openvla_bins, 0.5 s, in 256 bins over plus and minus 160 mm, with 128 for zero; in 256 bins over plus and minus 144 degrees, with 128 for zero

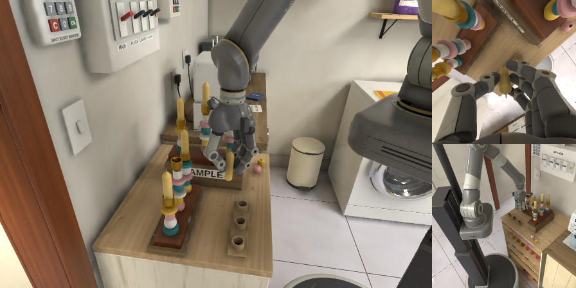R 34 51 718, -2 88 48, 87 -22 45, 16, tips 0 -19 175, 30 12 177, 0 20 178, -30 12 177. Base. Camera 564, 2 -87 -48

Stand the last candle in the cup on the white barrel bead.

54 75 84 129 131 128 2 128 128 128 128 128 128 128 128 128 128 128 128 128 128 128
